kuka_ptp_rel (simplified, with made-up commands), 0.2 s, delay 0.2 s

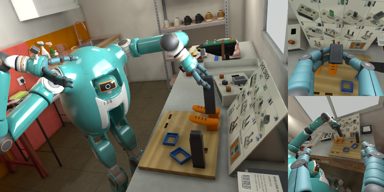R joints 37 67 48 137 -63 85 -53, 295 -225 445, 53 76 -37, 68 -65 -34, 126, tips 0 -75 146, 12 74 147, -12 74 147. L joints 95 48 -59 93 -122 101 -6, 608 171 257, 51 26 -82, 45 -89 0, 24, tips 0 21 144, 12 -20 146, -12 -21 146. Torso joints 469. Base. Camera 1030 -527 644, -69 57 -44, 70 69 -20

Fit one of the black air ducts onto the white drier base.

L: PTP_REL {A1 -2.42, A2 6.58, A3 1.52, A4 3.03, A5 1.57, A6 -1.05, A7 -1.77}
L: GRIP(9.4)
